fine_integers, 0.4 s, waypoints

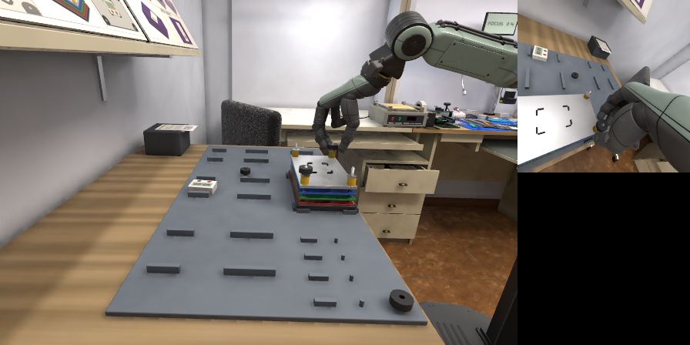R 496 6 97, -2 0 -100, 79 -61 -1, 24, tips 19 34 148, 30 77 149, 7 77 149, -13 51 70. Base. Camera 569 716 281, 14 -92 -36, -99 -16 3
49580,603,9750,-28077,-13897,246,2397,1870,3388,14817,3049,7704,14935,667,7686,14930,-1349,5064,6964,0,0,0

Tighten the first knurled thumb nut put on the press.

49680,505,9720,-24344,-19778,73,2577,1888,3372,14832,3048,7805,14933,792,7906,14933,-1344,4877,7805,16,0,0
